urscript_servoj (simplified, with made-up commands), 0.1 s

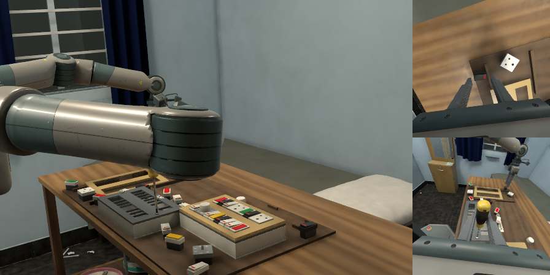R joints 84 66 -93 131 -68 32 -37, 470 -113 202, 10 84 -54, 99 -11 0, 32. L joints 95 36 -113 58 -75 75 11, 757 391 74, 0 0 -100, -14 -99 0, 55. Torso joints 664. Base. Camera -80 -1215 544, 53 81 -23, 83 -56 -6
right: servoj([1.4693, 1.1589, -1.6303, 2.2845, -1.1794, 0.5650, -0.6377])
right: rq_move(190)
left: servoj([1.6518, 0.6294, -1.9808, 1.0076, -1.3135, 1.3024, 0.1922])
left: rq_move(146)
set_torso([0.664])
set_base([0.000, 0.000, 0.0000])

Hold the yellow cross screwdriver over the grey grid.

right: servoj([1.4668, 1.1391, -1.6056, 2.2488, -1.1033, 0.6284, -0.7068])
right: rq_move(214)
left: servoj([1.6516, 0.6287, -1.9807, 1.0063, -1.3131, 1.3028, 0.1914])
set_base([0.000, 0.000, -0.0002])
